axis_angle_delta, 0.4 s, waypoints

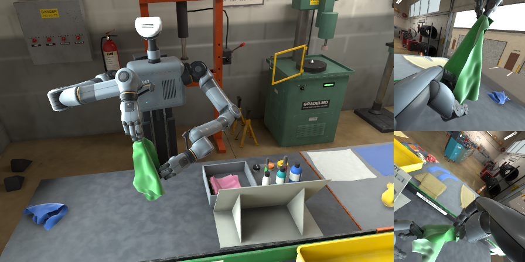R 567 -171 1232, 1 1 -100, 98 -18 1, 0, tips 17 45 121, 24 56 125, 6 52 123, -14 42 57. L 537 -109 1029, -37 -75 -54, -81 55 -20, 28, tips 17 -25 123, 26 -70 124, 6 -69 125, -13 -40 67. Base. Camera 1518 -219 1782, -83 24 -50, 30 95 -4

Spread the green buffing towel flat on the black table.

right position: 0.0 0.0 0.0; thumb: 0.2 1.8 -0.9; index: -0.1 -1.4 -0.6; middle: 0.0 -0.9 -0.5; ring: 0.0 0.0 0.0
left gripper: 1.8; thumb: 0.0 -0.4 0.0; index: 0.0 0.5 0.0; middle: 0.0 0.7 0.0; ring: 0.0 0.0 0.0
base: 0.0 0.0 0.0
